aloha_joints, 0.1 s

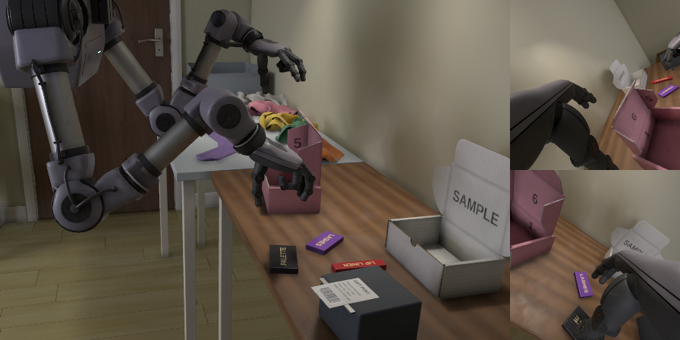R joints 5 15 127 21 -88 4, 481 -282 121, 9 9 -99, 98 16 10, 75, tips 15 2 124, 25 92 126, 5 92 126, -11 40 66, -27 38 60. L joints 28 -1 127 35 -100 -17, 539 140 275, 30 -28 -91, -68 61 -41, 96, tips 15 12 123, 26 -105 124, 5 -107 125, -11 -40 66, -27 -37 59. Torso joints 408. Base. Camera 323 -1243 508, 10 94 -32, 99 -10 3
[0.486, -0.023, 2.215, 0.619, -1.743, -0.302, 1.00, 0.015, 0.012, 0.123, 0.026, -0.105, 0.124, 0.005, -0.107, 0.125, -0.011, -0.040, 0.066, -0.027, -0.037, 0.059, 0.095, 0.256, 2.222, 0.371, -1.542, 0.074, 0.78, 0.015, 0.002, 0.124, 0.025, 0.092, 0.126, 0.005, 0.092, 0.126, -0.011, 0.040, 0.066, -0.027, 0.038, 0.060, 0.408, 0.000, 0.000, 0.000]

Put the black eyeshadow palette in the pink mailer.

[0.485, -0.026, 2.217, 0.615, -1.743, -0.308, 1.00, 0.015, 0.012, 0.123, 0.026, -0.105, 0.124, 0.005, -0.107, 0.126, -0.012, -0.040, 0.065, -0.027, -0.038, 0.059, 0.117, 0.227, 2.171, 0.228, -1.580, 0.134, 0.78, 0.015, 0.002, 0.124, 0.025, 0.092, 0.126, 0.005, 0.092, 0.126, -0.012, 0.040, 0.066, -0.027, 0.038, 0.060, 0.408, 0.000, 0.000, 0.000]
